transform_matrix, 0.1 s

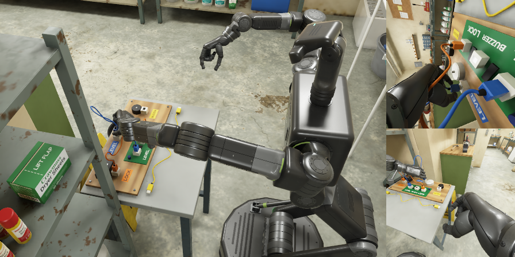R 409 -333 1035, 0 58 -82, 100 -1 0, 23, tips 14 20 124, 15 73 125, 6 43 74, -10 40 66, -21 39 59. L 718 -5 923, 70 -3 -71, 2 100 -2, 11, tips 15 -28 124, 15 -66 125, 6 -44 72, -10 -41 65, -22 -39 59. Base. Camera 219 808 1910, 15 -66 -74, -98 -22 -1
right matrix: 0.005 1.000 0.003 0.409 0.817 -0.006 0.577 -0.333 0.577 0.000 -0.817 1.035; gripper: 0.023; thumb: 0.014 0.020 0.124; index: 0.015 0.073 0.125; middle: 0.006 0.043 0.074; ring: -0.010 0.040 0.066; little: -0.021 0.039 0.059
left matrix: -0.711 0.024 0.703 0.718 0.004 1.000 -0.030 -0.005 -0.703 -0.019 -0.711 0.923; gripper: 0.011; thumb: 0.015 -0.028 0.124; index: 0.015 -0.066 0.125; middle: 0.006 -0.044 0.072; ring: -0.010 -0.041 0.065; little: -0.022 -0.039 0.059
base: 0.000 0.000 0.000

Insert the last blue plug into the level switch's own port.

right matrix: 0.005 1.000 0.004 0.409 0.816 -0.006 0.578 -0.334 0.578 0.001 -0.816 1.036; thumb: 0.015 0.020 0.124; index: 0.015 0.074 0.125
left matrix: -0.795 0.013 0.607 0.720 0.003 1.000 -0.018 -0.006 -0.607 -0.012 -0.795 0.930; gripper: 0.008; thumb: 0.016 -0.032 0.124; index: 0.015 -0.062 0.125; middle: 0.006 -0.044 0.075; ring: -0.010 -0.041 0.066; little: -0.022 -0.040 0.058
